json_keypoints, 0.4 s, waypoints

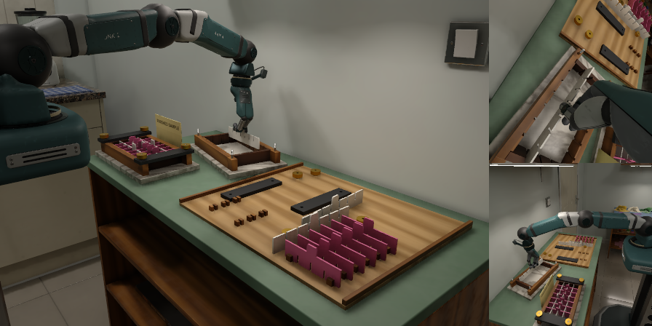R 700 217 911, 4 53 -85, -34 -79 -51, 0, tips 35 61 113, 19 43 117, 5 40 110. Base. Camera -95 -826 1254, 58 74 -33, 78 -62 -1
{"arm": {"points": [694.8, 153.2, 1012.6, 703.6, 224.7, 916.1, 696.9, 208.9, 905.9], "thumb": [35.2, 61.0, 113.3], "index": [18.9, 42.9, 117.3], "middle": [5.3, 40.0, 109.6]}, "base": [0.0, 0.0, 0.000]}

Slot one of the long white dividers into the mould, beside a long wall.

{"arm": {"points": [695.0, 153.5, 1004.3, 703.9, 224.9, 907.7, 697.1, 209.1, 897.5], "thumb": [30.5, 63.5, 112.3], "index": [19.6, 41.2, 116.4], "middle": [4.9, 39.6, 109.9]}}
